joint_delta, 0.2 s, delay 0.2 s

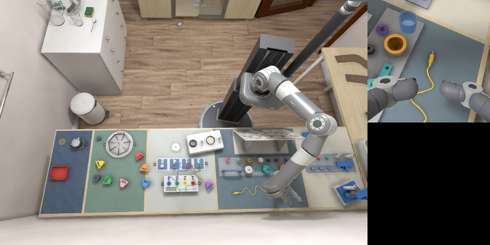R joints -38 64 -41 89 51 96 -99, 591 269 972, -23 61 -76, 86 49 13, 24, tips 0 -25 158, 30 123 159, 0 23 160, -30 124 157. Torso joints 899. Base. Camera 765 -396 2279, -33 -3 -94, -18 98 3

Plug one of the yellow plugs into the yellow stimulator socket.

R589643605339524562451499t500500500i500502498m500501500r500500500 B500500500
